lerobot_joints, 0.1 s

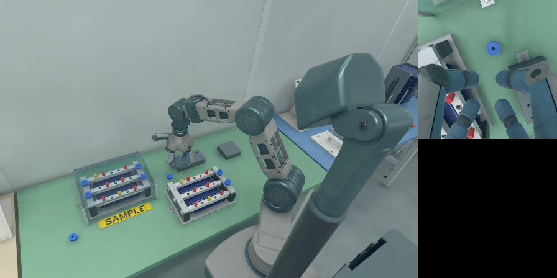R joints 46 -72 29 89 -1 63 94, 555 75 113, -1 0 -100, 40 -92 -1, 37, tips 0 -28 158, 28 0 158, 0 28 158, -28 0 157. Torso joints 548. Base. Camera -150 453 921, 62 -45 -64, -52 -85 10
{"j1.pos": 45.8, "j2.pos": -72.5, "j3.pos": 28.6, "j4.pos": 88.5, "j5.pos": -0.9, "j6.pos": 63.4, "j7.pos": 94.0, "grip.pos": 23, "thumb_x.pos": 0.0, "thumb_y.pos": -27.8, "thumb_z.pos": 157.9, "index_x.pos": 28.3, "index_y.pos": 0.0, "index_z.pos": 157.7, "middle_x.pos": 0.0, "middle_y.pos": 28.0, "middle_z.pos": 157.8, "ring_x.pos": -27.9, "ring_y.pos": 0.0, "ring_z.pos": 157.4, "t1.pos": 548.4, "forward.pos": 0.0, "left.pos": 0.0, "turn_left.pos": 0.0}

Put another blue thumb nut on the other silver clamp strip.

{"j1.pos": 43.9, "j2.pos": -72.7, "j3.pos": 35.6, "j4.pos": 82.1, "j5.pos": -0.1, "j6.pos": 62.2, "j7.pos": 77.5, "grip.pos": 23, "thumb_x.pos": 0.0, "thumb_y.pos": -27.7, "thumb_z.pos": 157.9, "index_x.pos": 28.5, "index_y.pos": 0.0, "index_z.pos": 157.2, "middle_x.pos": 0.0, "middle_y.pos": 27.8, "middle_z.pos": 157.8, "ring_x.pos": -27.6, "ring_y.pos": 0.0, "ring_z.pos": 157.6, "t1.pos": 548.4, "forward.pos": 0.0, "left.pos": 0.0, "turn_left.pos": 0.0}
